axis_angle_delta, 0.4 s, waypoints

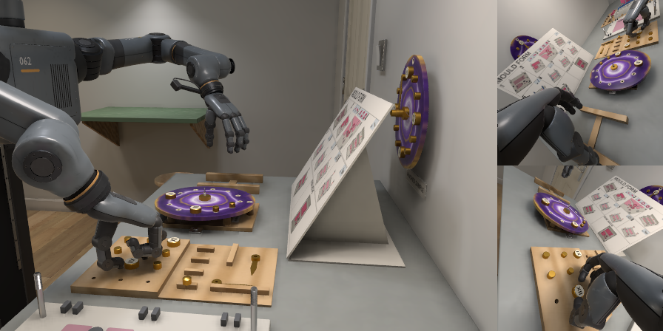R 485 -334 4, 0 0 -100, 73 68 0, 16, tips 17 24 108, 26 69 109, 6 44 75, -13 40 67. L 507 156 101, -1 0 -100, -80 60 0, 82, tips 17 3 124, 28 -96 124, 6 -96 125, -17 -96 121. Base. Camera 765 -876 313, -17 95 -25, 98 18 0

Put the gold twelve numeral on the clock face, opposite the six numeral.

right position: 0.0 0.0 -0.1; rotation: -0.96 -0.04 0.26 0.1; gripper: 1.1; thumb: 0.1 0.4 0.0; index: 0.0 -0.4 0.0; middle: 0.0 0.0 -0.1; ring: 0.0 0.0 0.0
left position: 0.0 0.0 0.0; rotation: -0.22 -0.09 0.97 0.7; thumb: 0.0 -0.1 0.0; index: 0.0 0.0 0.0; middle: 0.0 0.0 0.0; ring: 0.0 0.0 0.0
